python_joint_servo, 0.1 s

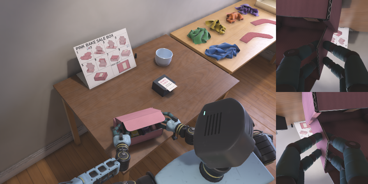R joints 16 51 -59 119 -33 -40 -1, 503 -117 132, 90 32 -30, -29 95 14, 0, tips 19 -6 130, 19 9 131, -19 8 130, -19 -7 130. L joints 39 54 -86 120 -36 -50 15, 501 106 133, 90 -31 -30, 28 95 -14, 0, tips 18 8 131, 19 -8 131, -19 -8 131, -19 8 131. Torso joints 735. Base. Camera -85 322 1093, 61 -30 -73, -37 -93 7
right.servo_j([0.272, 0.891, -1.024, 2.085, -0.582, -0.691, -0.012])
right.gripper.move(0.000)
right.move_thumb(0.019, -0.006, 0.130)
right.move_index(0.019, 0.009, 0.131)
right.move_middle(-0.019, 0.008, 0.130)
right.move_ring(-0.019, -0.007, 0.130)
left.servo_j([0.686, 0.938, -1.494, 2.087, -0.621, -0.870, 0.256])
left.gripper.move(0.000)
left.move_thumb(0.018, 0.008, 0.131)
left.move_index(0.019, -0.008, 0.131)
left.move_middle(-0.019, -0.008, 0.131)
left.move_ring(-0.019, 0.008, 0.131)
torso.move(0.735)
base.move(0.000, 0.000, 0.000)

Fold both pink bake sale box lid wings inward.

right.servo_j([0.275, 0.889, -1.026, 2.079, -0.582, -0.686, -0.015])
right.move_thumb(0.019, 0.001, 0.127)
right.move_index(0.019, -0.005, 0.124)
right.move_middle(-0.019, -0.005, 0.124)
right.move_ring(-0.019, 0.004, 0.125)
left.servo_j([0.686, 0.951, -1.496, 2.090, -0.629, -0.847, 0.261])
left.gripper.move(0.008)
left.move_thumb(0.018, 0.013, 0.131)
left.move_index(0.019, -0.013, 0.131)
left.move_middle(-0.019, -0.013, 0.131)
left.move_ring(-0.019, 0.013, 0.131)
